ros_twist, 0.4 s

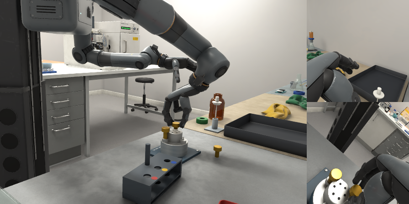R 452 -164 97, 0 -1 -100, -81 59 -1, 25, tips 17 27 123, 25 67 124, 6 68 125, -13 42 58. L 542 152 216, 43 -64 -64, -90 -29 -32, 96, tips 17 13 122, 29 -106 123, 6 -107 125, -18 -107 121. Base. Camera 342 -971 337, 4 98 -21, 100 -3 4

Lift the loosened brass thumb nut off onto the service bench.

right_twist: {linear: {x: -0.003, y: 0.002, z: -0.001}, angular: {x: -0.01, y: 0.00, z: -2.07}}
right_gripper: {position: 0.026}
right_thumb: {thumb_x: 0.000, thumb_y: 0.000, thumb_z: 0.000}
right_index: {index_x: 0.001, index_y: 0.003, index_z: 0.000}
right_middle: {middle_x: 0.000, middle_y: 0.000, middle_z: 0.000}
right_ring: {ring_x: 0.001, ring_y: 0.000, ring_z: 0.011}
left_twist: {linear: {x: 0.000, y: 0.000, z: 0.000}, angular: {x: 0.00, y: 0.00, z: 0.00}}
left_gripper: {position: 0.096}
left_thumb: {thumb_x: 0.000, thumb_y: 0.000, thumb_z: 0.000}
left_index: {index_x: 0.000, index_y: 0.000, index_z: 0.000}
left_middle: {middle_x: 0.000, middle_y: 0.000, middle_z: 0.000}
left_ring: {ring_x: 0.000, ring_y: 0.000, ring_z: 0.000}
cmd_vel: {linear: {x: 0.000, y: 0.000}, angular: {z: 0.000}}
